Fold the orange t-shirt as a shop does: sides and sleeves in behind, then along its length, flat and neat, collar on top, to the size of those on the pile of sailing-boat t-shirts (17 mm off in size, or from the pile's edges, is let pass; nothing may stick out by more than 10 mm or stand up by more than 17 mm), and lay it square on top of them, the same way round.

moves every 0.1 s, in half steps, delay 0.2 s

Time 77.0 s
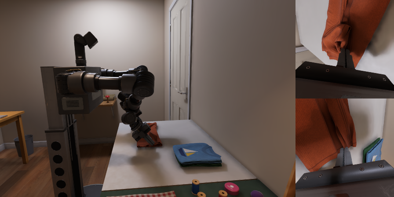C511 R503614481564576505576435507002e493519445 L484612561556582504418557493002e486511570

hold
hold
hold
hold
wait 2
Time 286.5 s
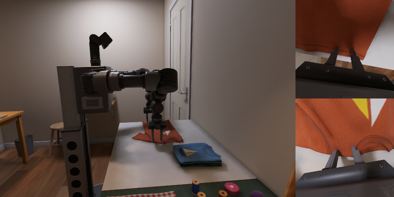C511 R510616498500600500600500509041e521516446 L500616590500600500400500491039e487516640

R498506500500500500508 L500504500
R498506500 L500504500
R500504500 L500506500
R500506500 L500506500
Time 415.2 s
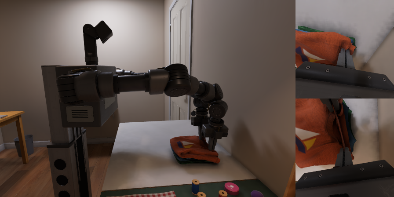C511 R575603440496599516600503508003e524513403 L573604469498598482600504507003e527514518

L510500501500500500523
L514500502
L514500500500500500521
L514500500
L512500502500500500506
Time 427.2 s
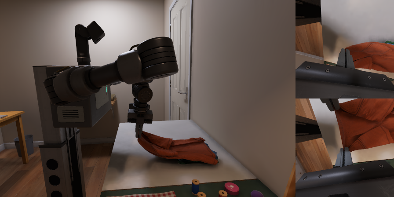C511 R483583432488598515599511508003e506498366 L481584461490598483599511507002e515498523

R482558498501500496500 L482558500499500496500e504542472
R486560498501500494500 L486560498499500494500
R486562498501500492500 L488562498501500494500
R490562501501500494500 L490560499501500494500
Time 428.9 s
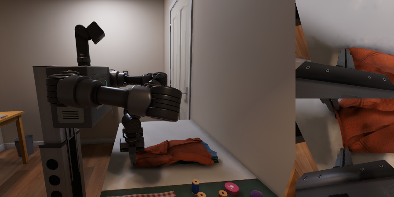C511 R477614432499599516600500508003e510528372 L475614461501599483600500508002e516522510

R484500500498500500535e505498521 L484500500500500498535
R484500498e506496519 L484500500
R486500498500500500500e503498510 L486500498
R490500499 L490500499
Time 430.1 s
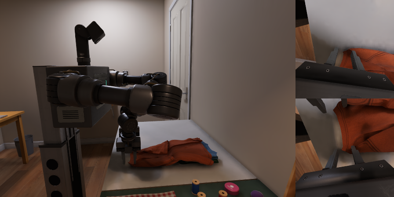C511 R473612431496599516600502508041e510526374 L471612461501599483600501508040e515520507

R518444504500500514500 L514446514501500506500
R526438505 L520442517504500502500
R531436506504500501500 L526442519506500499500
R535436508 L531444522508500499500e495430528
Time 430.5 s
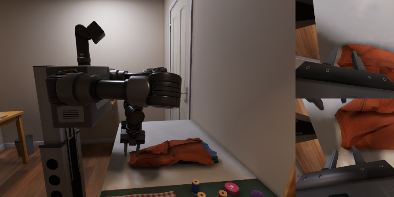C511 R477601432487598516599511508044e509515368 L474601463496599484600505507044e516511514

R539438509504500499500 L535446525508500499500
R543438511e486440482 L539448527506500499500
R547440514504500499500 L545450530506500499500
R548440516504500499500 L549452530506500499500
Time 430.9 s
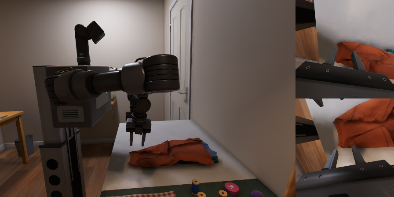C511 R485588434488598518599510508044e506503364 L481590468497599489600504508044e515497522

R552442517 L552452533508500499500
R554444517504500499500 L556456535508500499500
R558444521 L562460538506500497500
R560446522504500499500 L563464540506500497500
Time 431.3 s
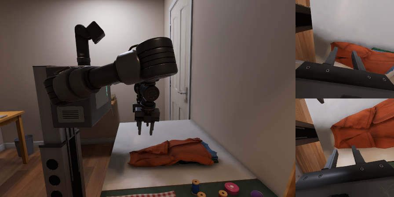C511 R496576437489597521599509509044e503494363 L492580475498600494600503508044e513488532

R560452522 L562470538506500499500
R554460519502502498500 L556474533506500499500
R542470515 L543484526
R529478510502500498500 L530490518504500499500e493484511
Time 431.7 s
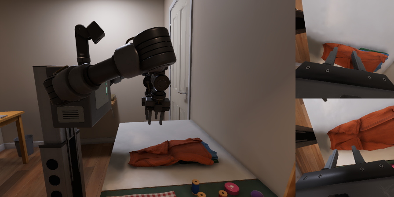C511 R508566441490597523599508509044e503488365 L504573483499600498600501508044e510484541

R513490506 L517494510
hold
R500500500
hold
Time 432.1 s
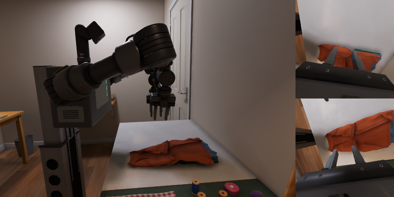C511 R511563443490597524599508509044e503487367 L509572485500600500600500508044e509482543

hold
R511504493 L510504499
R522508487502500498500 L520506499498500500500
R537516480e496506481 L537510497
R548520474504502497503 L549514494498500498500
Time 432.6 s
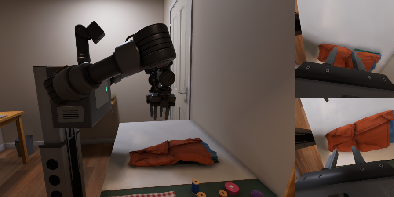C511 R513563442491597524599508509044e503488365 L510572485500600500600500508044e510482543

R559524467505502495500 L559518493499500496500
R565526462505502493500 L565520494497500496503
R571528461505500493500 L569520495
R571528463505500493500 L571520495497500496500
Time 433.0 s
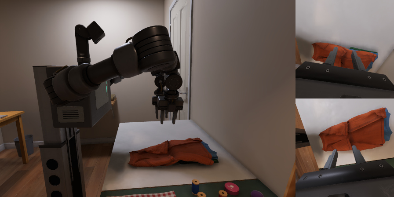C511 R523568436493596527600505508047e502491361 L520575484501600498600499508044e511486542

R571528463505502493500 L571520495497500496500
R571526463507502493500 L571520495497500496500
R570528460507502495500 L571520495497500496500e507514479
R570528460505502493503 L569520493497500496500
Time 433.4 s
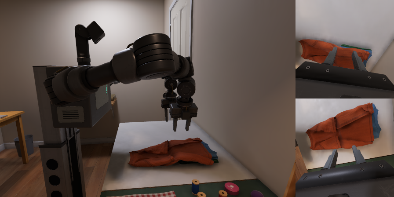C511 R538574428498595531600499507047e502496358 L535580483503600496600497508047e513491540

R569528462505502493500 L569518493497500496500
R571528463505502493500 L569520495497500496503
R571526463505500493500 L571520495497500496500
R569526462505500493500 L569520495
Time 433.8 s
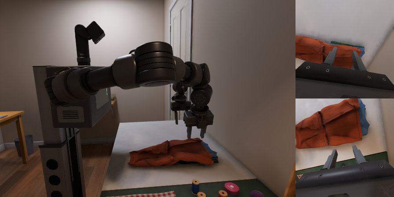C511 R553579420502594535600495506050e503501358 L550584481505600493600495508047e515495534

R563524466505502495500 L565518494497498496500
R554522471505502495500 L553516495
R541516477 L541510497498500498500
R528510483502500496500 L529506498498500498500
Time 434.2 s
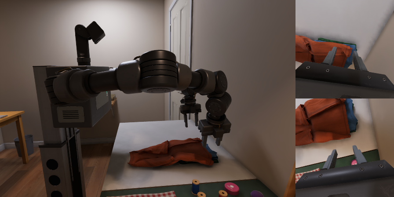C511 R566585412506592538599491506050e506506362 L564588480507599491599493508050e516500527

R515504494 L514502498
L504500501500500498500
L500500500
hold
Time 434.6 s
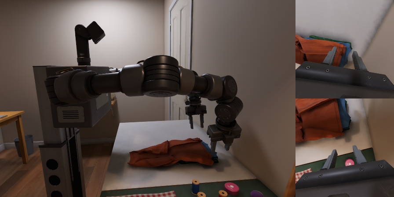C511 R572587409508591540599489506050e507507364 L569589479508599490599493508050e516502524

hold
R496500499500506502500 L492500497500504500500
R490498499498510504500 L487500494502510500500
R482498498497514506500 L477498491502516500500
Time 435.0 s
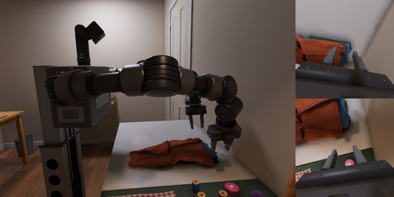C511 R572587409508591540599489504050e506507363 L568590479508599490599492507050e516502524

R476496499497518506497 L471498488502520500497
R470496498497524510500 L464498483504526501500
R466496498497530512500 L458500481504530501500e496480498
R464496499496532514500 L452500478506534499500
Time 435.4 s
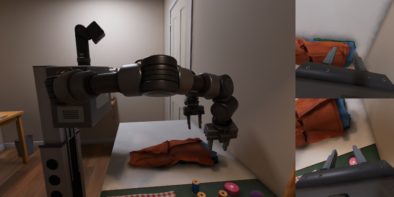C511 R567586409509593536599494491047e505507359 L563589477507599491599492493047e516500524

R458498499496534514500 L450500478506536499500
R458496501496536514500 L448498477506538501500
R458498499494536515497 L450500478504538501496
R458498499494536515500 L453498476504538501500
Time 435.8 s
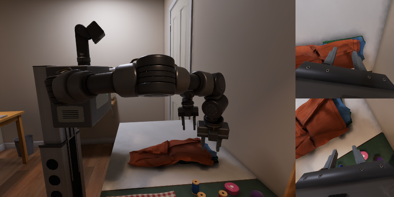C511 R559586409509594532594503467047e502507354 L553589472506600494594493468047e515496523

R456498500496536516500 L454500478506538501500
R456500500496536516500 L454500478506538501500
R456500500496534514497 L454500478506536501500
R456502500495536511500 L457500476504538501500
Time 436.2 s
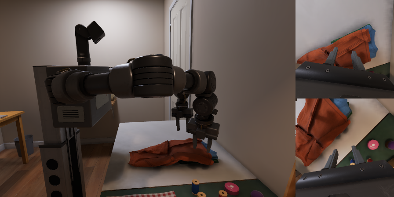C511 R550585409506596527582511444044e500507351 L543589468504600496582494443043e514493520

R458500501495536511500e493494491 L456504478502538500496e494488481
R457502503493536511500 L458510479502538502500e494490481
R457502503493538509497e497490496 L458514481502538502495e495494477
R455506502493538509500e496486498 L460518479502538502500
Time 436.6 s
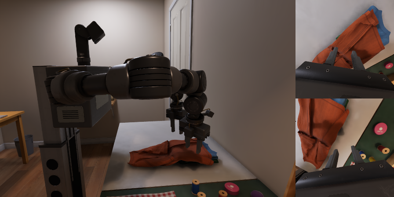C511 R541586409504598521564514424041e499507349 L534590463503600498564496423041e513491516

R456506500495538509500e496478499 L460520479502538500500
R455506504495536509500e498480502 L461524477502538502500
R455506504495536509500e500494502 L462526479502536502497
R457508505493536509500e503504504 L464528481502536502500
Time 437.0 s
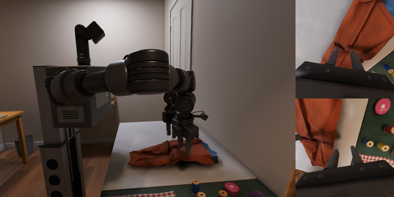C511 R532587410503599516540513409038e498503349 L526594459502600498540498408038e512491511

R461508503493534507497e503494506 L468526484502534500500
R465506504495528507500e503494506 L471524486502528500500
R471504502497522506500e501496504 L477520489500522502500
R477504503497518506500 L483516490500518502500
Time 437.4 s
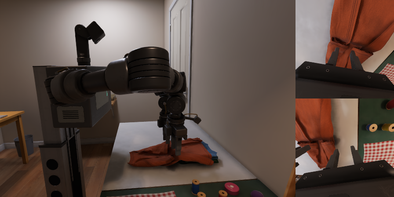C511 R524589410501599511517511402035e499503349 L519600455501600500518500402035e511494505

R484504502498512504500 L489512493500512500500
R492502501498506502500 L494506497500506500500
hold
hold
